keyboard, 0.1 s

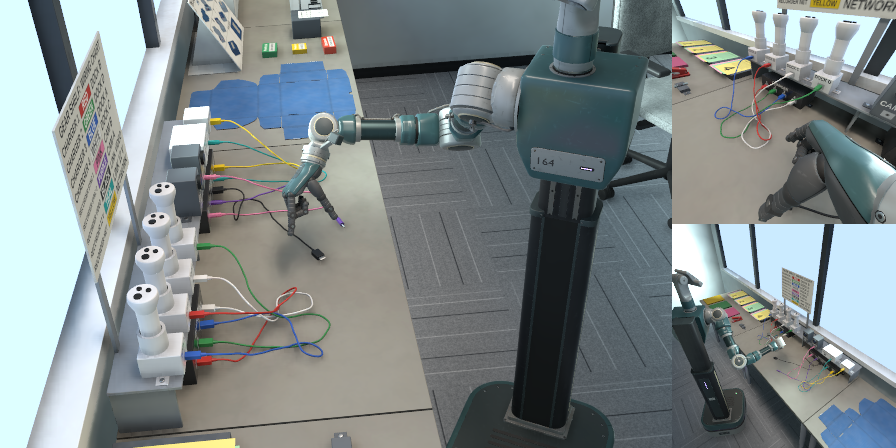R -110 1048 1524, 26 86 -44, -87 1 -48, 69, tips 15 -12 123, 15 101 125, 7 43 74, -10 40 66, -22 39 59. Base. Camera 1168, -3 57 82, 100 5 0

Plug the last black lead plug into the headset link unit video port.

> r3 w10 i1 q1 j1
